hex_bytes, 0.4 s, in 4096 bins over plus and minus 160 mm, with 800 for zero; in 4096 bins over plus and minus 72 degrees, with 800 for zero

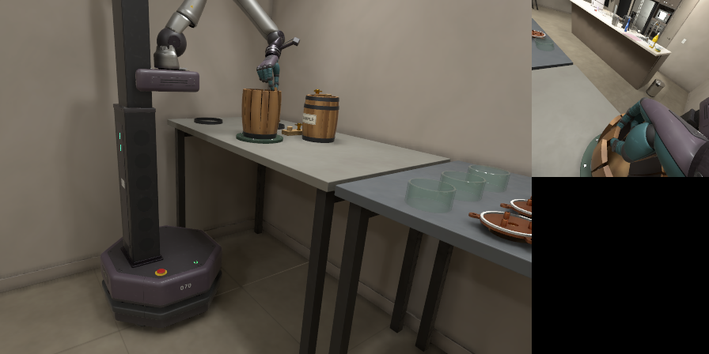R 35 57 1409, 21 97 -15, -48 -3 -87, 9, tips 15 30 124, 15 62 125, 7 46 62, -10 43 56, -22 41 51. Base. Camera 1073, 2 29 96, 100 -6 0

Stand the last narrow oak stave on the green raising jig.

7ED80384C800800800FFF800800800800800800800800800800800800800800800800800800
